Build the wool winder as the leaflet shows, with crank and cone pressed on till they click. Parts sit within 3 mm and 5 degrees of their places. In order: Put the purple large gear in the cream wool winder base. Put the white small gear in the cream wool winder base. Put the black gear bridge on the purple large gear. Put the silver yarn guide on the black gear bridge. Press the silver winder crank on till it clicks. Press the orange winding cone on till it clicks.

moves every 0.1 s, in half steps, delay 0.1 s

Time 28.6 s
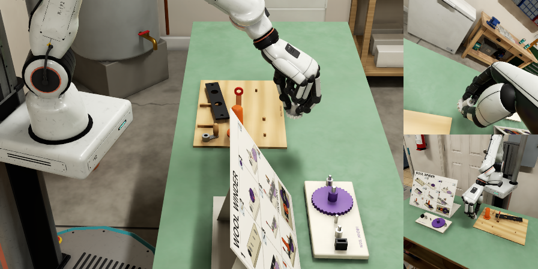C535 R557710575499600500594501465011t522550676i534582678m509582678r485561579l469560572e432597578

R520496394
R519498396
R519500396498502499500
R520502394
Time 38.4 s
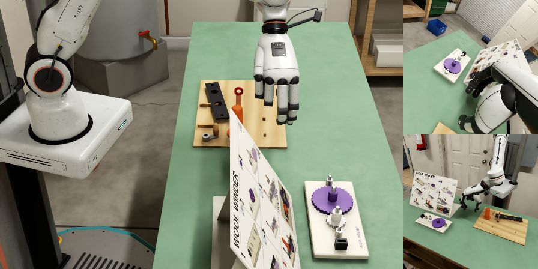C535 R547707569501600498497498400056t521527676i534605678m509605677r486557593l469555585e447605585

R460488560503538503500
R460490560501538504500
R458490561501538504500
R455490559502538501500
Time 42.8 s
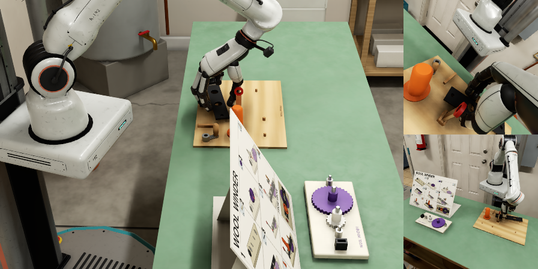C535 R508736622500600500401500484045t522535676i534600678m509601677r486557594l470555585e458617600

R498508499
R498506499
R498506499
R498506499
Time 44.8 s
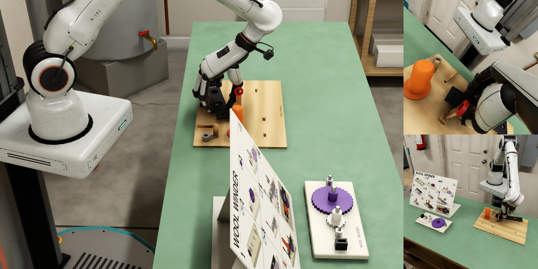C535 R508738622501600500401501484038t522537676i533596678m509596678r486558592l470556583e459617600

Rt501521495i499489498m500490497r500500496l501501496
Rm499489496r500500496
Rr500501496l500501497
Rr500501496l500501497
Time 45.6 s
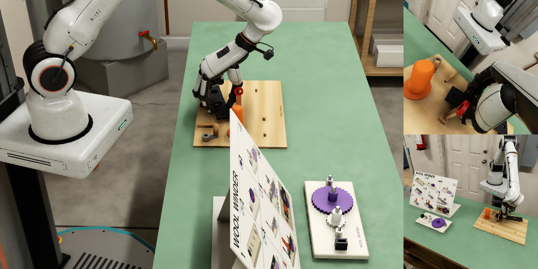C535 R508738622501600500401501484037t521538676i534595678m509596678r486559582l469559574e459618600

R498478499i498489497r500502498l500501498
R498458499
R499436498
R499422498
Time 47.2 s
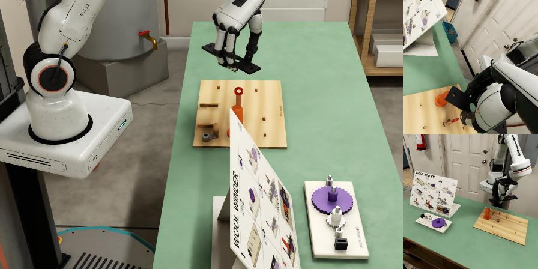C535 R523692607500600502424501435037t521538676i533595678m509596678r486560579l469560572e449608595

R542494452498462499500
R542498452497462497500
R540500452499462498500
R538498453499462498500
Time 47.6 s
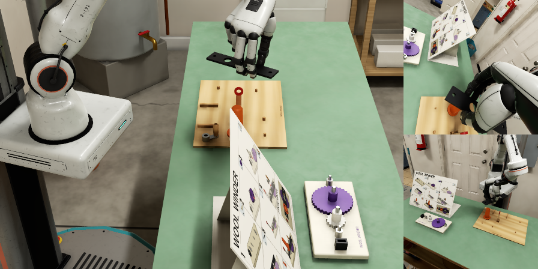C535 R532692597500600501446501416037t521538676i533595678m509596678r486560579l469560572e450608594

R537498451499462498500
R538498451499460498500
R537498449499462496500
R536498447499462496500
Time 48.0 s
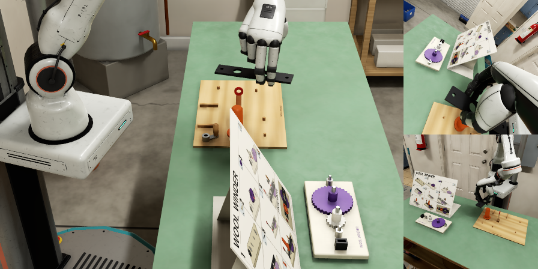C535 R541692586499600501472501404037t521538676i533595678m509596678r486560579l469560572e449607591

R534498448499462498500
R532500447499460498500
R530498447499462496500
R529496445501462496500
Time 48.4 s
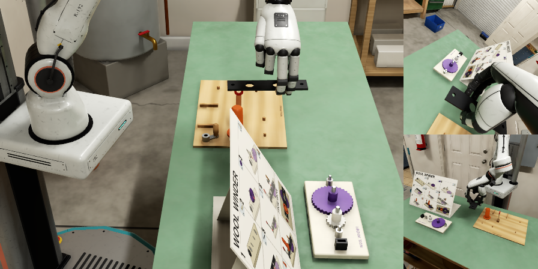C535 R548692575498600501501501400037t521538676i533595678m509596678r486560579l469560572e446604587

R529498443501462498500
R527498444499462496500
R527498444499462496500
R524498443499462496500
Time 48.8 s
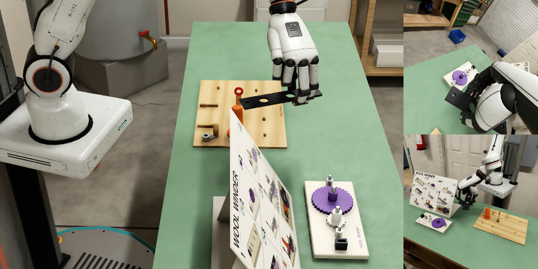C535 R555692563498600501529501404037t521538676i533595678m509596678r486560579l469560572e442601581

R524498441501462496500
R522498441501460498500
R521496439499462496500
R521500439499462496500
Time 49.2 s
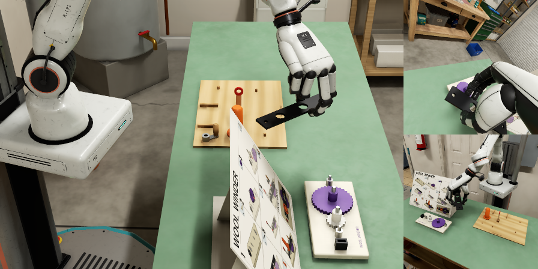C535 R561692551498600501556502417036t521538676i533595678m509596678r486560579l469560572e440600576

R519504440501462496500
R519508440501462496500
R520514442501462496500
R521518444499462498500
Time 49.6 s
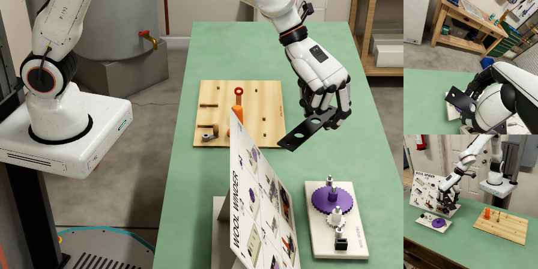C535 R566694538498600500577502436037t521538676i533595678m509596678r486560579l469560572e439600570

R517526447499464498500
R515534452501462496500
R514542456501462496500
R511546461501464496500
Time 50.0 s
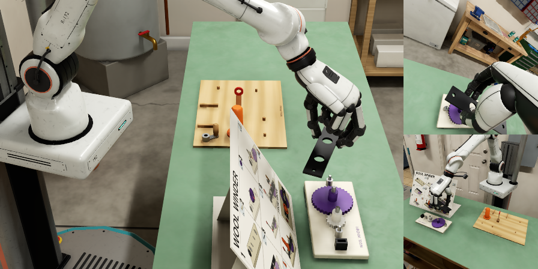C535 R570700527497600500592502461037t521538676i533595678m509596678r486560579l469560572e443603564

R509554468501464496500
R507556475501464496500
R505562482501472498500
R502566485501482498500
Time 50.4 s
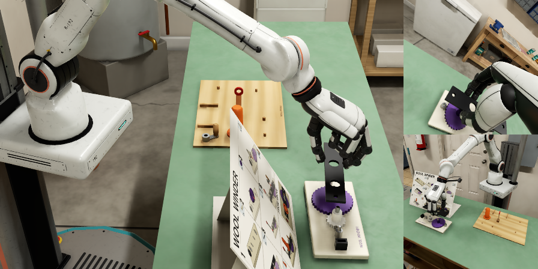C535 R572712521498600499599502488037t521538676i533595678m509596678r486560579l469560572e449608557

R502558491
R499544496499498498500
R498524499
R498508501
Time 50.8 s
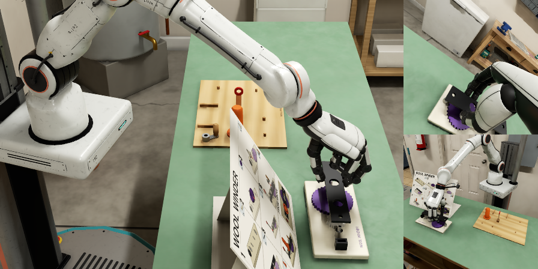C535 R573724520498600499600502494037t521538676i533595678m509596678r486560579l469560572e454613553

hold
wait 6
R498500501
R499504502499500498500
R499508502
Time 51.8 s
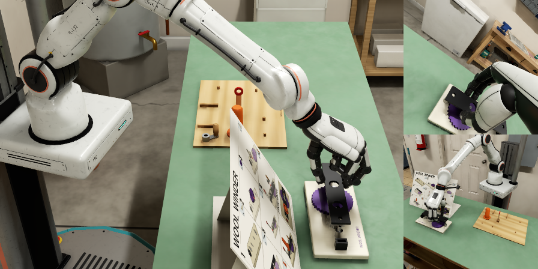C535 R573724520499600499600501494037t521538676i533595678m509596678r486560579l469560572e455613553

R499508502498500499500
R498508501
R499508502
R499508502
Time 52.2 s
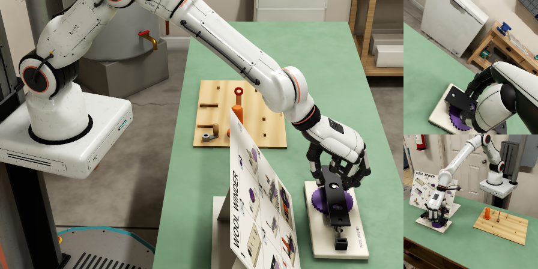C535 R573727520500600498600500494037t521538676i533595678m509596678r486560579l469560572e455614553

R498508501
R498508499
R498508499
R498508501
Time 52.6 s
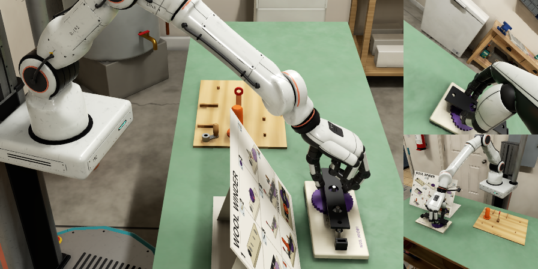C535 R573729520500600498600500494037t521538676i533595678m509596678r486560579l469560572e456614553

R498508501
R498508501
R498508501
R498508501
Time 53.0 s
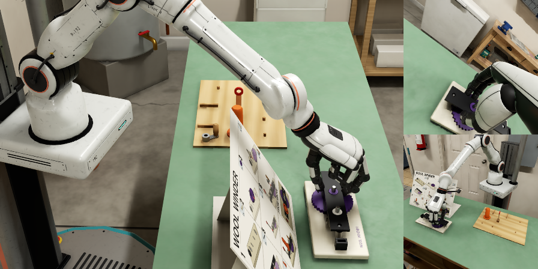C535 R573731520500600498600500494037t521538676i533595678m509596678r486560579l469560572e457615552

R498510501
hold
R498502501
R498498501
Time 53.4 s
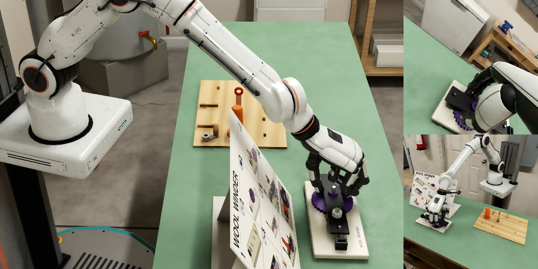C535 R573733520500600498600500494036t521538676i533595678m509596678r486560579l469560572e457616552

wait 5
Rt502514497i500493498m499494498
Rt500503500i500498500m500498500
Rt500499500i500501500m500501500
Rt500499500i499501500m500501500
Rt500499500i500502500m500502500
Rt500498500i500503500m500503500
Rt500497500i500503500
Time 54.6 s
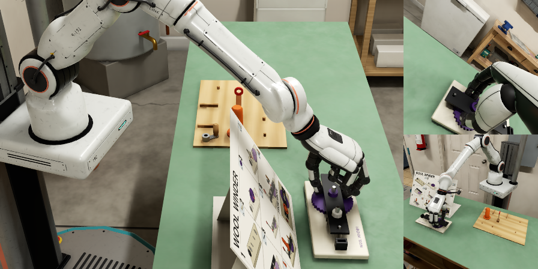C535 R573733521500600498600500494042t521535677i533598678m509598678r486560579l469560572e457616552

hold
Rt500499500
hold
R496494499t500497500i500503500m500503500r500499502l500499502
R496480499t501495500i500505500m500505500r500499505l501498505
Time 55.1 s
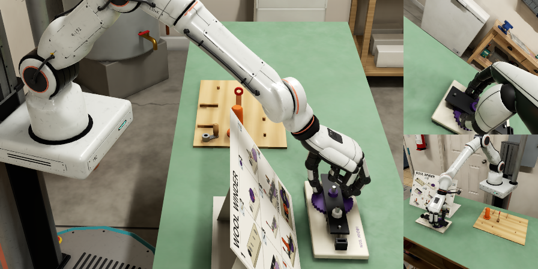C535 R573733521500600498600500494047t521532677i533600678m509600678r486560579l469560572e457616552

R496466501t501505500i501495500m500495500r500497514l501496512
R495460506t500510500i501488500m500488500l501497510
R492464515500504500500t500502500i500499500m500499500
R481466529499512498500t500508499i499497499m500497499r500501500l501500500
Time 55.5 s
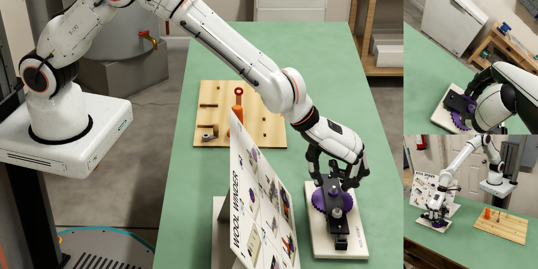C535 R572727521500600498600500493036t521537677i534594678m509594678r486557593l469555584e455613553

R474468539499518498500t500503500i500496500m500496500r500500501l501500501
R473476544499520498500t500504500i500495500m500495500r500500501
R475482543499520498500t500499500i500501500m500499500l500500501
R475486541500520500500t501510498i499496499m500496498r500500497l500500498
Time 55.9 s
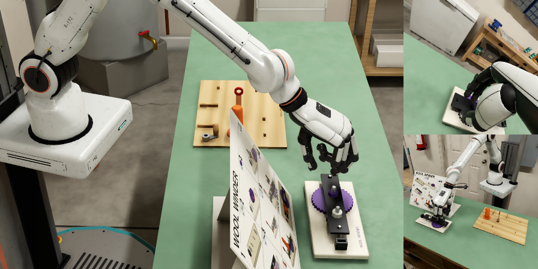C535 R568721530502600498598498480030t521540677i534592678m509592678r486557594l470555585e448607559

R475486541498520501500t500501500i500499500m500499500r500500499l500500499
R473488542498518501500t500507498i500495499m500496499r500500498l500500498
R473490542500518500500t499496501i501501501m500501501r500500501l500500501
R473492542500520500500
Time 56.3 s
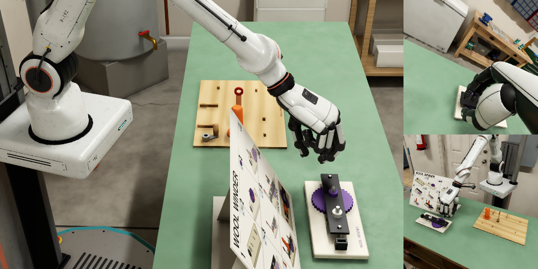C535 R563718538503600497594496465022t522546675i533589677m509589677r486557592l470555583e442602566

R471492548500522500500
R469490555498524501500
R463490559498528499500
R458488567498532499500
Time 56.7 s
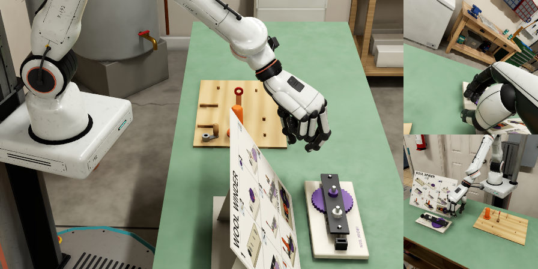C535 R557716549504600497586495449028t521542676i534591678m509591678r486557593l469555584e437599571

R455488572498534499500
R452488577498536501500
R452490577498536501500
R453490579498536501500
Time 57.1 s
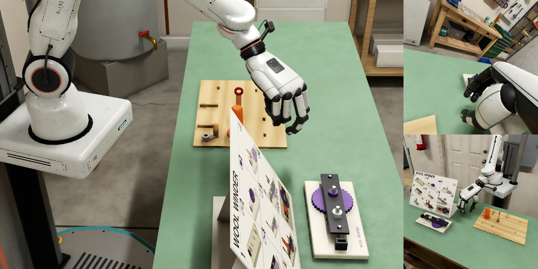C535 R547714565506600494569491428028t521542676i534591678m509591678r486557593l469555584e431596578

R453488579496536501500
R453488579497536503500
R453490579499536502500
R452490577499538502500
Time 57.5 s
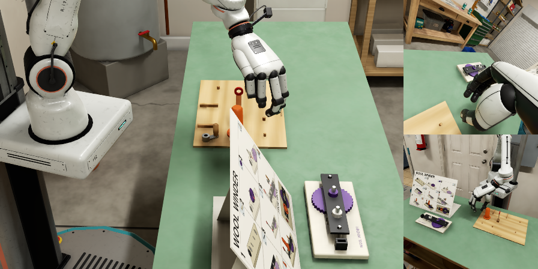C535 R538711582506599490547488412028t521542676i534591678m509591678r486557593l469555584e430596586

R452490577499538502500
R453490579499536502500
R453492579499536502500
R454496576499536504500
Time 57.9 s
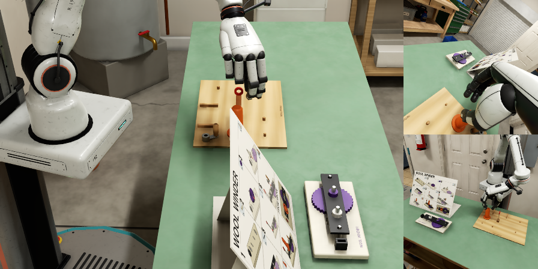C535 R528708599505599487520486403028t521542676i534591678m509591678r486557593l469555584e433599594

R457502573499534504500
R467508556499526504500
R476512537499518504500
R483514520501510504500
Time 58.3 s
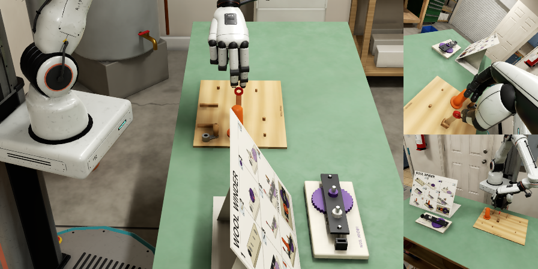C535 R520709613502599484498484401028t521542676i534591678m509591678r486557593l469555584e438604603

R491514511
hold
hold
hold
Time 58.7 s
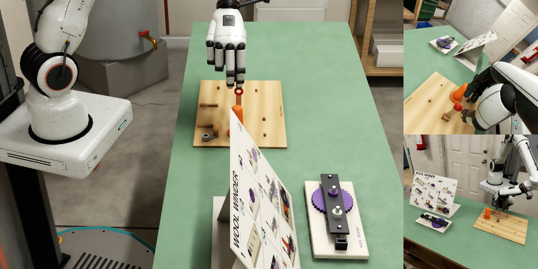C535 R519711615500599484495484401028t521542676i534591678m509591678r486557593l469555584e440606605

hold
hold
R497500497
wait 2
R499498498
R506502498500502500500
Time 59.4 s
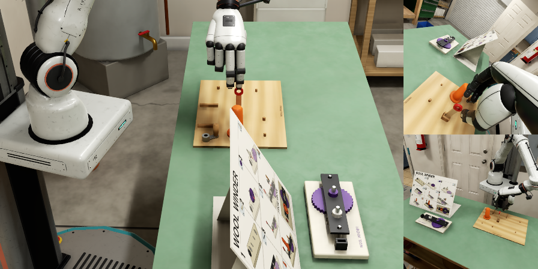C535 R518711615500599484495484401028t521542676i534591678m509591678r486557593l469555584e440605605

R512508498499502498500
R512516498
R510520499501500498500t500503500i500496500m500497500
R506522498t500505500i500493500m500495500
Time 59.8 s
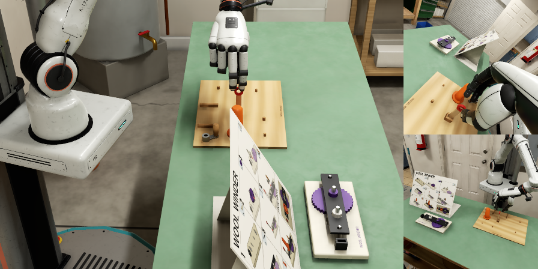C535 R521713615500599484494484401028t521542676i534591678m509591678r486557593l469555584e442607606

R501520498t500505500m500495500
R498516499t500504500m500496500
R498512499t500502499i499497499m500498499
R498506499t500501500i500499500m500499500
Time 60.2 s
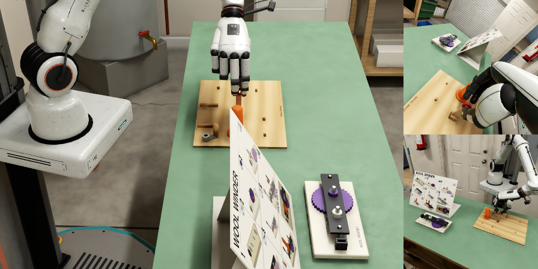C535 R522718615501599485494485401016t521547677i534585678m509585678r486557593l469555584e444609607

Rt500501500
Ri500501500
Rt500501500i500496500m500498500
Rt500504500i500494500m500495500
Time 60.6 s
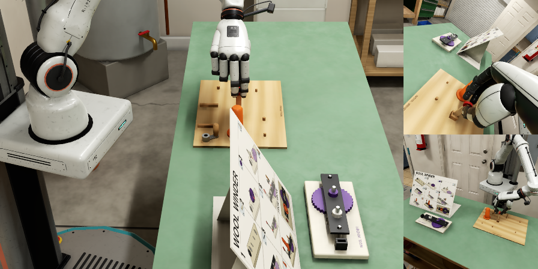C535 R522719615501599485494485401014t521549676i534584678m509584678r486557593l469555584e444609607

Ri500494500m500495500
Rt500504501i500493500m500495500
Rt500504501m500495500
Rt500502500m500495500
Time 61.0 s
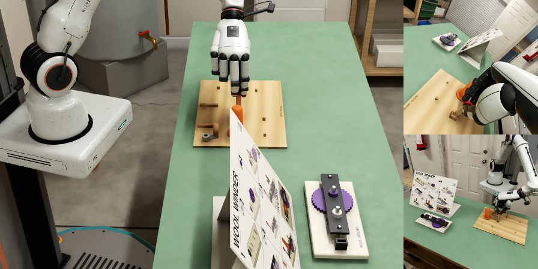C535 R522719615501599485494485401003t521553677i534576679m509578678r486557593l469555584e444609607

Rt500504498i499497498m500499499
Rt501508497i498495498m500499498r500501497l501501497
Rt501510496m500499498r500500496l501501496
Rt501509497r500500496
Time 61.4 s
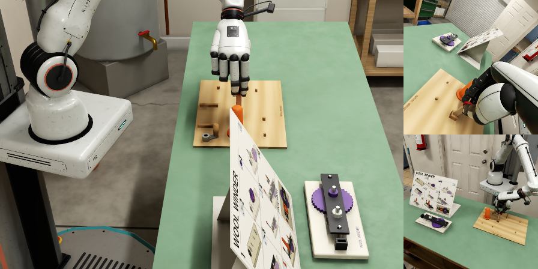C535 R522719615501599485494485401001t521554677i534575679m509577677r486558591l470556583e444609607

Ri499494498m500496499r500500496l501501496
Rr500500496
Rr499501496l500501497
R498496499r499501496l500501497
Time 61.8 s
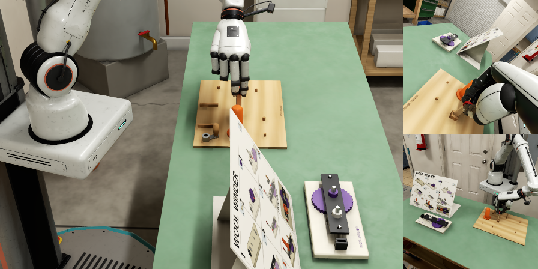C535 R522719615501599485494485401000t521554676i534574679m509576678r486557586l470557578e444609607

R498480499t501507498i499495498m499498498r500501496l500501497
R499466498r500501496l500501497
R501462496m500498499l500501497
R503466491t502507498r499502498
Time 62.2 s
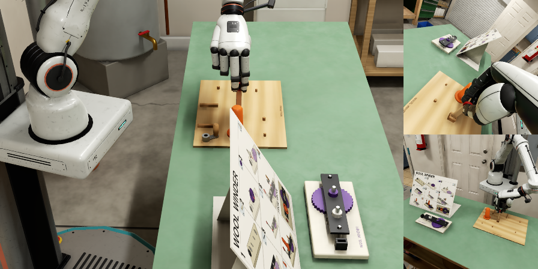C535 R522715615501599485494485401000t521554676i534574678m508576677r486559581l469559574e443608606

R513468475
R523470458
R535470437500502500500
R545470422
